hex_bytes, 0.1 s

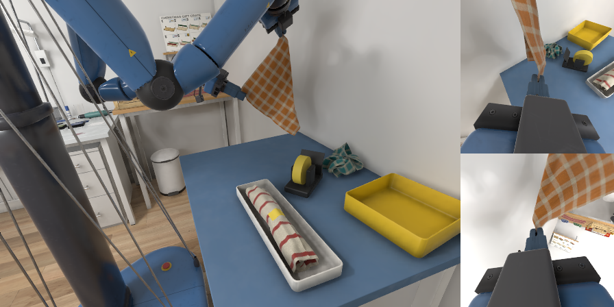R 150 -24 770, 24 44 87, -86 51 -2, 2. L 25 158 799, 85 51 -13, -32 32 -89, 2. Base. Camera 397, -4 42 91, 100 10 0

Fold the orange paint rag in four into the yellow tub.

83181282081E7F18C4FFF7E08037AF8317A0859FFC800800800
